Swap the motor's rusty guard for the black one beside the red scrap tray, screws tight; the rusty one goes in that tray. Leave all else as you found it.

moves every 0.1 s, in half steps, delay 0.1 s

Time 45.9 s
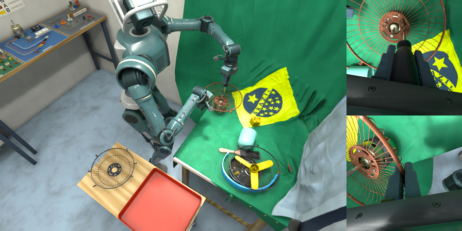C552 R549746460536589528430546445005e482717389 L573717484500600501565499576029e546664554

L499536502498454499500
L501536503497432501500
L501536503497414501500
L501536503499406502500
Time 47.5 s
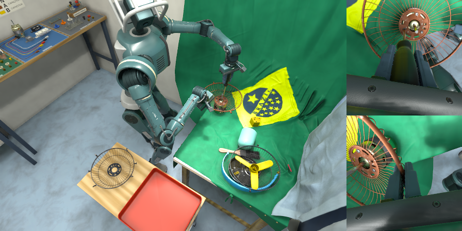C552 R549746460536589529430546445005e482717388 L574717485500600500416500446029e545669553

L497506501499382502500e496520501
L498506499499382502500
L498506499499380502500
L498506499499380502500
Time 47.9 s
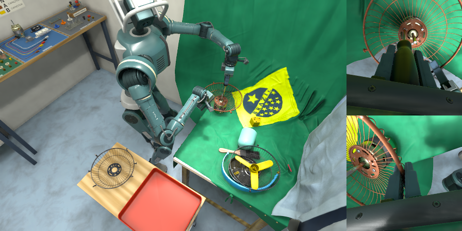C552 R549746460536589529430546445005e482717388 L574717485500600500489500401029e545672553

L498506499499380502500
L498506499499380502500
L498506499499382502500
L498506499497392501500
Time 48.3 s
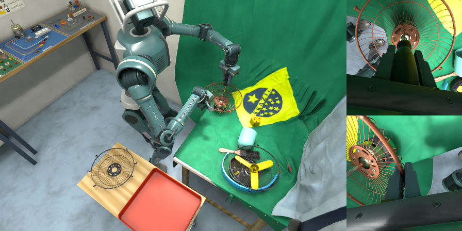C552 R549746460536589529430546445005e482717388 L573717485500600500571500430029e544675552

L500506500497410501500e493524496
L500506500499448502500
hold
L500506500500496500500
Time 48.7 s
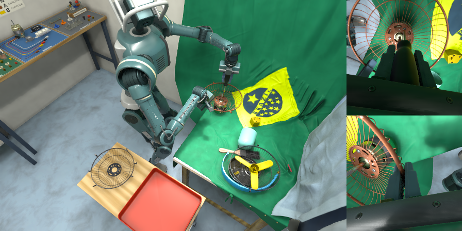C552 R549746460536589529430546445005e482716388 L573717485500600500597500475029e543678551

hold
hold
L500498500498536499500e504486508
L500490500498576499500e509464511
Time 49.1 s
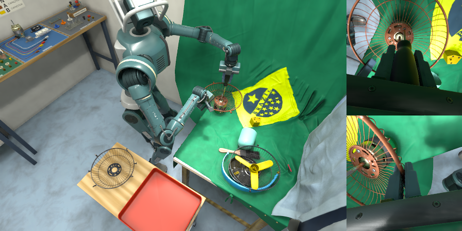C552 R549746460536589529430546445005e482716388 L573717485500600500596500473029e543678551

L500490500498600499500e508466509
L500494500501610498500
L500500500501616498500
L500498500500618500500
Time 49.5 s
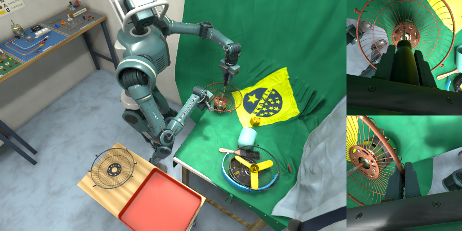C552 R549746460536589529430546445005e482716388 L573716485501600500550500413029e545672553

L499498502500618500500
L500500500498618499500
L500500500498618499500
L500498500499618497500
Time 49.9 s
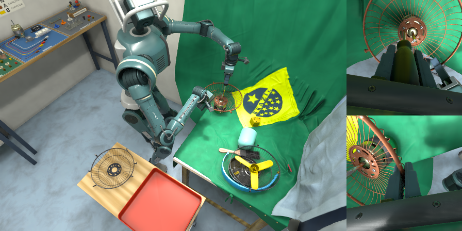C552 R549746460536589529430546445005e482716388 L573716485500600499463499407029e545670554

L500500500501618498500
L500500500501618498500
L500498500500618500500
L500500500500618500500
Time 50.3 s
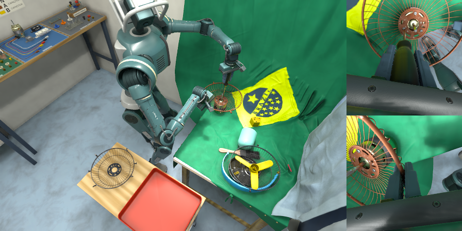C552 R549746460536589529430546445005e482716388 L574716484500600500404500471029e545667554

L500500500498618499500
L498498499498618499500
L500498500501618498500
L500500500501618498500
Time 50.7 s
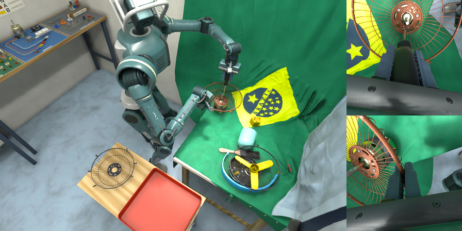C552 R549746460536589529430546445005e482716388 L573716485500600500417500556029e546666554

L498500499500618500500
L498500499500618500500
L500498500500620500500
L500498500498618499500
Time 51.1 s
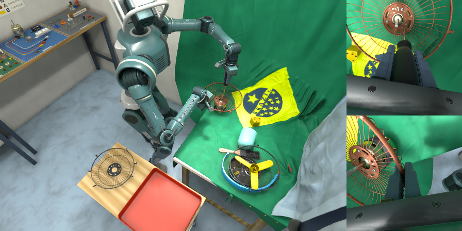C552 R549746460536589529430546445005e482716388 L573716484500600500492500600029e546664554

L500502500498612499500
L499506502501594498500
L500508500501518498500
L500510500500438500500
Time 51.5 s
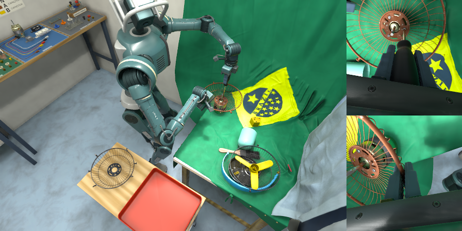C552 R549746460536589529430546445005e482716388 L573717484500600500560500580029e546663554

L500508500499396502500
L500506500500384500500
L500506500500382500500
L500506500499380502500
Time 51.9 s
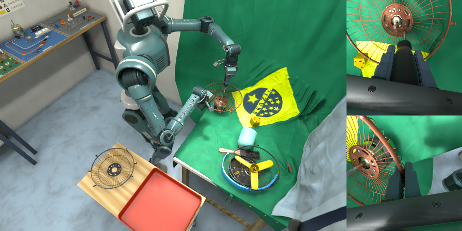C552 R549746460536589529430546445005e482716388 L573717484500600500488500599029e546664554

L500506500499380502500
L500506500499380502500
L500506500500380500500
L499506502500380500500
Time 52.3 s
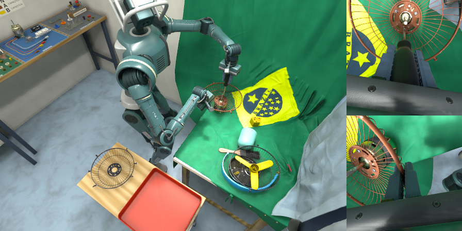C552 R549746460536589529430546445005e482716388 L574717484500600500415500552029e546666554

L499506502499380502500
L499506502499380502500
L498506499499380502500
L498506499499382502500
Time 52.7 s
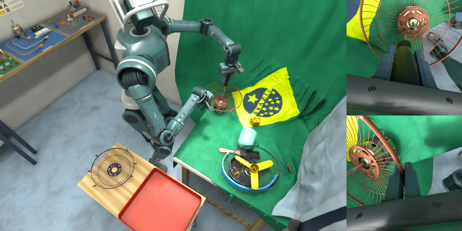C552 R549746460536589529430546445005e482716388 L574717485500600500406500466029e545668554

L498506499499380502500
L498506499499380502500
L498506499499382502500
L498506499499380502500
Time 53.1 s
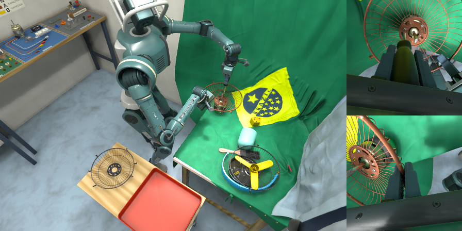C552 R549746460536589529430546445005e482716388 L574717485500600500468500405029e545670554

L498506499499380502500
L498506499499382502500
L498506499499380502500
L498506499499382502500e495524496
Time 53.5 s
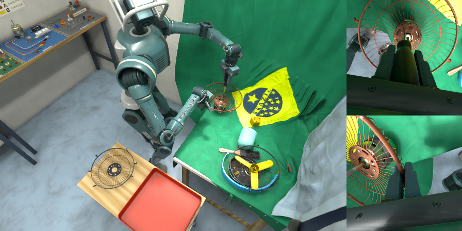C552 R549746460536589529430546445005e482716388 L574717485500600500554500416029e545672553

L498504499500394500500
L498502499500410500500
L500502500497446501500
hold
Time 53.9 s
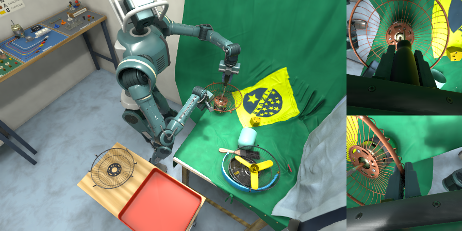C552 R549746460536589529430546445005e482717388 L573717485501600500596499473029e544676552

L500502500500498500500
L499502497500500500500
hold
L500502500498506499500
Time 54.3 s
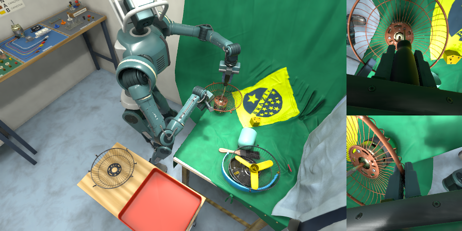C552 R549746460536589529430546445005e482717388 L573717485500600500597500476029e544676552

L500496500498536499500
L500490500500572500500
L500490500500598500500
L500494500498612499500
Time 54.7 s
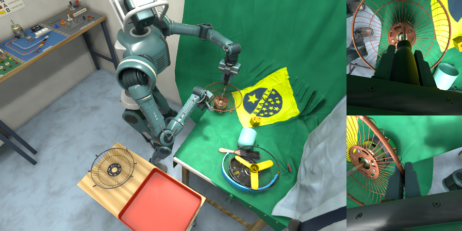C552 R549746460536589529430546445005e482717388 L573716485500600500582500442029e544675553

L500498500499616497500
L500500500501618498500
L500498500501620498500
L500500500500618500500
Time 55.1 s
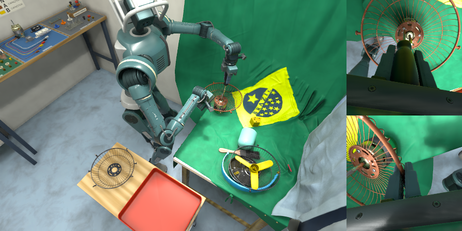C552 R549746460536589529430546445005e482717388 L573716485500600500507500400029e545671553

L500500500500616500500
L500498500498618499500
L500498500498620499500
L500500500501618498500
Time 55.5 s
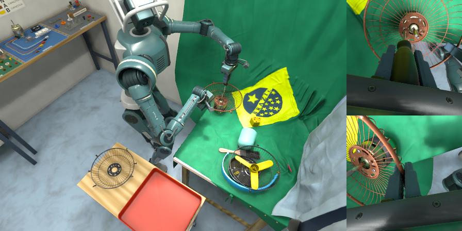C552 R549746460536589529430546445005e482717388 L574716485500600499426499432029e545669554

L500500500501616498500
L500498500498618499500
L500500500498618499500
L500500500500618500500
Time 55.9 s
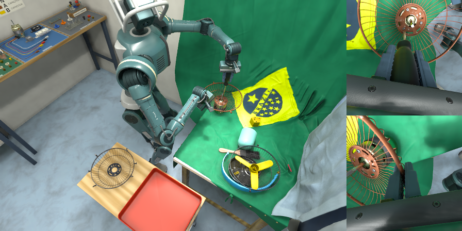C552 R549746460536589529430546445005e482717388 L574716485500600500401500515029e546667554

L498498499501618498500
L498498499501618498500
L500500500500618500500
L500500500500618500500
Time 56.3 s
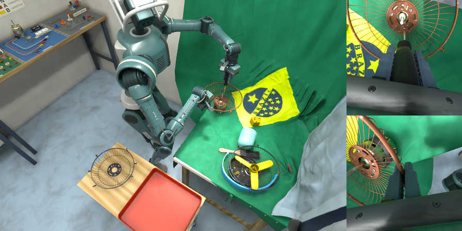C552 R549746460536589529430546445005e482717388 L573716484500600500450500587029e546665554

L498498499498618499500
L497498501498618499500
L499502502501612498500
L500506500501594498500
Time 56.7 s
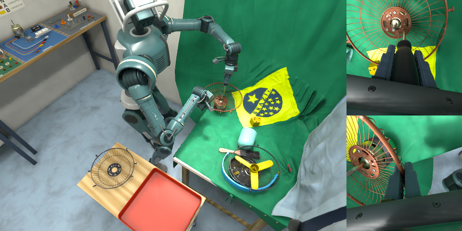C552 R549746460536589529430546445005e482717388 L573716485500600500536500593029e546664554

L501508498500518500500
L500510500500436500500
L500508500500396500500
L500506500500384500500
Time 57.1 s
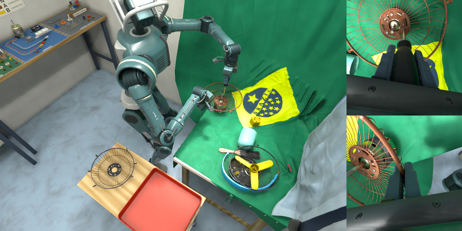C552 R549746460536589529430546445005e482717388 L573717484500600501531499595029e546664554

L500506500499380502500
L500506500499380502500
L500506500499382502500
L499506502500382500500
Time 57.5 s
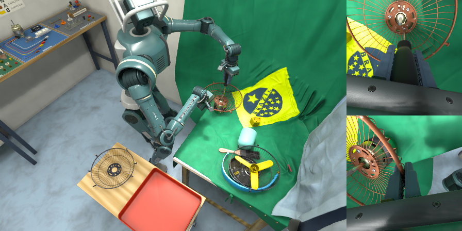C552 R549746460536589529430546445005e482717388 L574717484500600501445500584029e546665554

L499506502500382500500
L499506502499380502500
L499506502499380502500
L499506502499380502500
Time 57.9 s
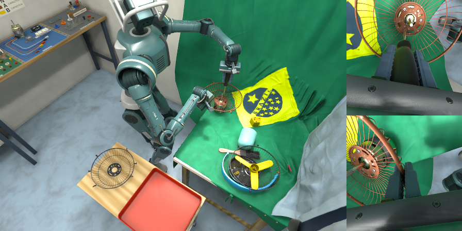C552 R549746460536589529430546445005e482717388 L574717484500600500400500510029e546667554

L497506501499380502500
L498506499499380502500
L498506499499382502500
L498506499499380502500e496520499
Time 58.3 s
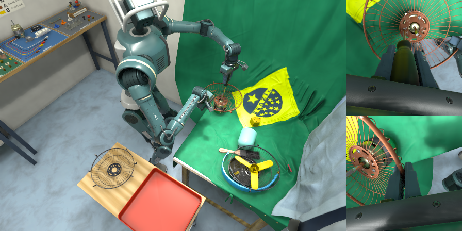C552 R549746460536589529430546445005e482717388 L574717485500600500430500428029e545669554

L498506499499380502500
L498506499499380502500
L498506499499382502500
L498506499499382502500
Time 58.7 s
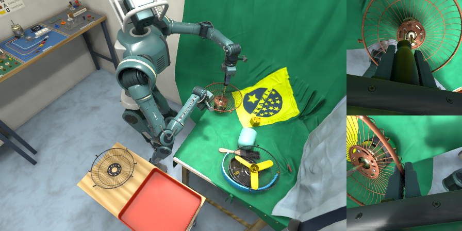C552 R549746460536589529430546445005e482717388 L574717485500600500513500401029e545672553

L498506499499380502500
L498506499499382502500
L498504499499394502500
L498502499498412499500
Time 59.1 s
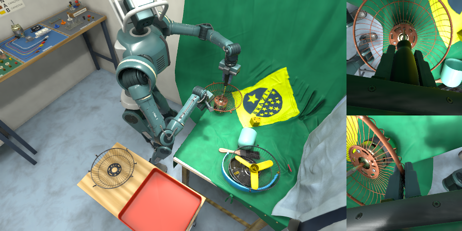C552 R549746460536589529430546445005e482717388 L573717485500600500584500447029e544675552

L498502499498448499500
L500502500499482502500
L500502500499496502500
hold
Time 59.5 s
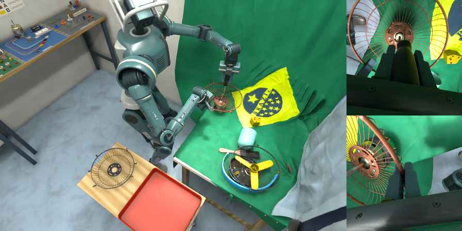C552 R549746460536589529430546445005e482717388 L573717485500600500597500476029e544676552

L500502500498506499500
L500496500498536499500
L500490500500572500500
L500490500500598500500
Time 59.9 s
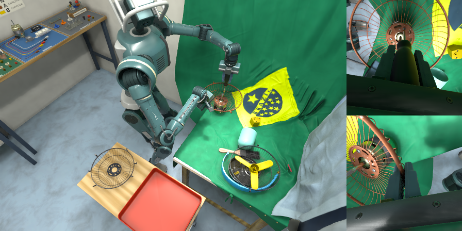C552 R549746460536589529430546445005e482717388 L573716485500600500591499458029e544676553

L500496500500612500500
L500498500499616497500
L500500500499618497500
L500498500498618499500
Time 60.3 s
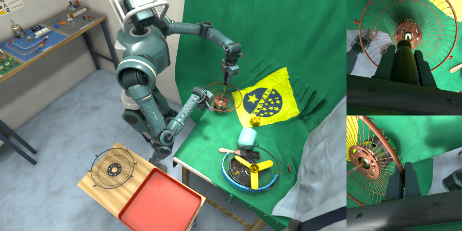C552 R549746460536589529430546445005e482717388 L573716485500600499530499404029e545672553

L500498500500618500500
L500498500501618498500
L500500500499618497500
L500500500498618499500
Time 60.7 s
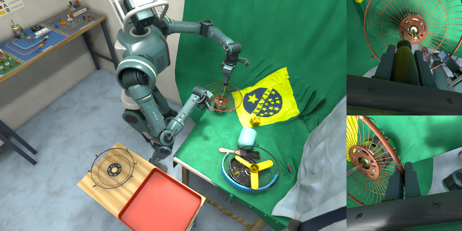C552 R549746460536589529430546445005e482717388 L573716485500600500443500418029e545670554

L500500500500618500500
L500498500501618498500
L500498500499618497500
L500500500500620500500
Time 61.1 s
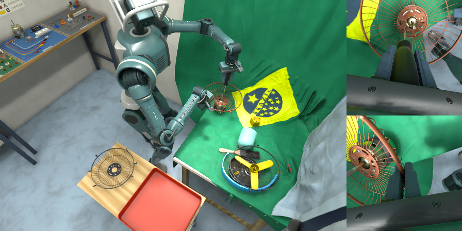C552 R549746460536589529430546445005e482717388 L574715484500600500400500493029e546667554

L500500500500618500500
L499498497499618497500
L498498499499616497500
L499500502500618500500
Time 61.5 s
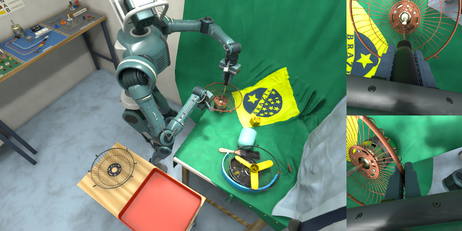C552 R549746460536589529430546445005e482717388 L573716484500600500432500574029e546665554

L500500500500618500500
L500500500501618498500
L498500499501616498500
L498500499500612500500
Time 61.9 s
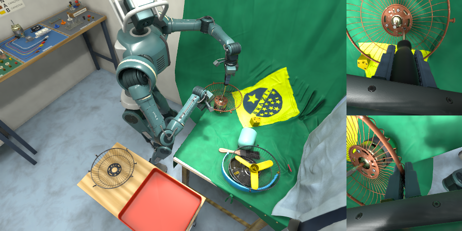C552 R549746460536589529430546445005e482717388 L573716484500600500515500599029e546664554

L500504500500594500500
L500508500500518500500
L500510500500438500500
L500508500500396500500
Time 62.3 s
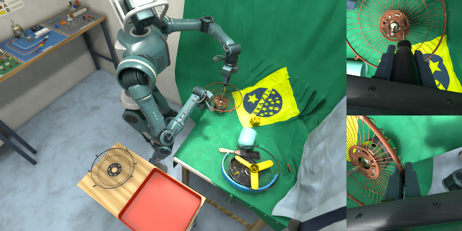C552 R549746460536589529430546445005e482717388 L573717484500600501549499587029e546664554

L500506500500384500500
L500506500499382502500
L500506500499382502500
L500506500500380500500
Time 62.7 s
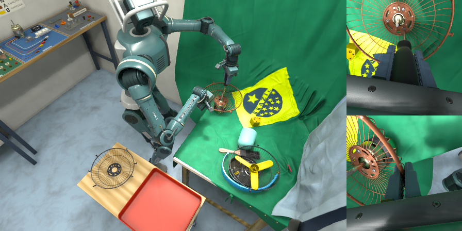C552 R549746460536589529430546445005e482717388 L574717484500600501465499594029e546665554

L499506502500380500500
L499506502499380502500
L499506502499380502500
L497506501499382502500e496522501
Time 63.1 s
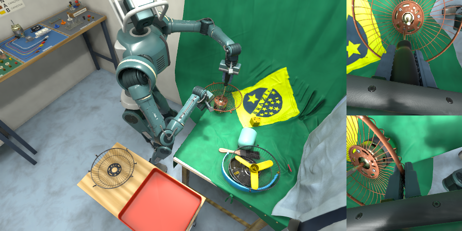C552 R549746460536589529430546445005e482717388 L574717484500600500405500531029e546667554

L498506499500382500500
L498506499499382502500
L500506500499380502500
L499506502499380502500
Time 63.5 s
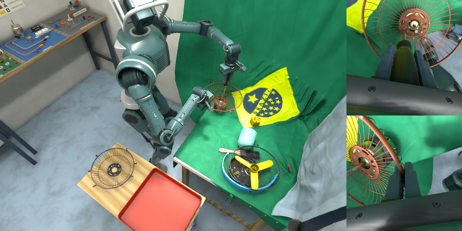C552 R549746460536589529430546445005e482716388 L574717485500600500416500446029e545670553

L497506501499380502500
L498506499499380502500
L498506499499382502500
L498506499499382502500
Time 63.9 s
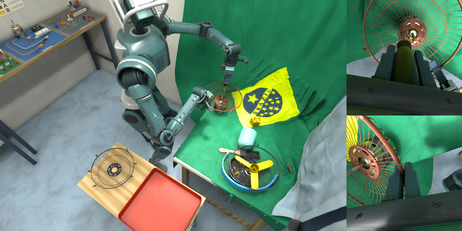C552 R549746460536589529430546445005e482716388 L574717485500600500490500400029e545672553

L498506499499380502500
L498506499499380502500
L498506499499382502500
L498504499499394502500
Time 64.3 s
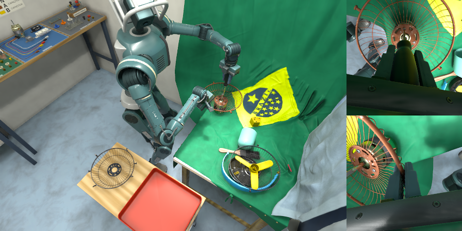C552 R549746460536589529430546445005e482716388 L573717485500600500572500430029e544675553

L498502499499412502500
L498502499500448500500
L498502499500482500500
L500502500
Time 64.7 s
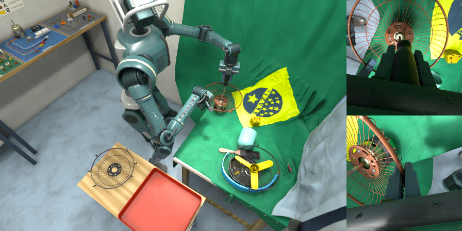C552 R549746460536589529430546445005e482716388 L573717485501600500597499476029e543677552

hold
L500502500499506502500
L500496500500536500500
L498490499498572499500e508470509
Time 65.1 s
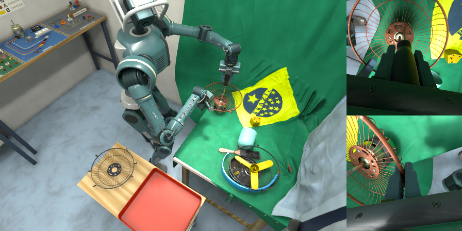C552 R549746460536589529430546445005e482716388 L573717485500600500596500471029e543677552

L500490500498598499500e509464511
L502494501500610500500
L500498500500616500500
L500498500499618497500
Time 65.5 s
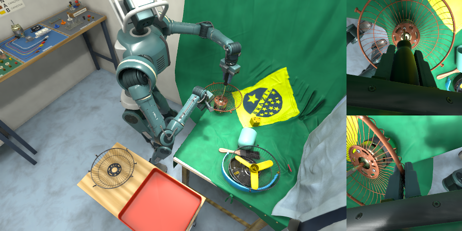C552 R549746460536589529430546445005e482717388 L574715485500600500550500413029e545672553

L500500500499618497500
L500500500501618498500
L500500500500618500500
L500498500500618500500
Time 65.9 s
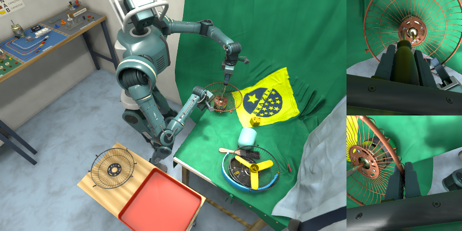C552 R549746460536589529430546445005e482717388 L573716485500600500463500407029e545669554

L500498500498618499500
L500498500498618499500
L500500500499618497500
L500500500501618498500
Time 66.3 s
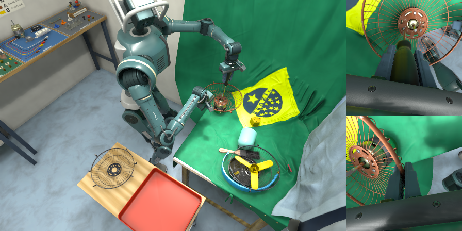C552 R549746460536589529430546445005e482717388 L574715484500600500404500471029e546667554

L500498500500618500500
L500498500500618500500
L498500499501618498500
L498500499499618497500
